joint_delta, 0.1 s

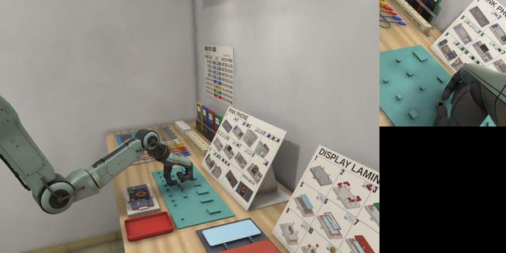R joints -41 14 95 -5 -71 8, 532 397 17, 2 2 -100, 84 55 3, 4, tips 22 40 129, 24 73 130, 8 52 89, -13 48 79. Torso joints 635. Camera 619 -724 603, -3 96 -29, 100 1 -5

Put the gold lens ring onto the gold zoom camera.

R500498495500508501500t500500499i500500500m500500499r500500500
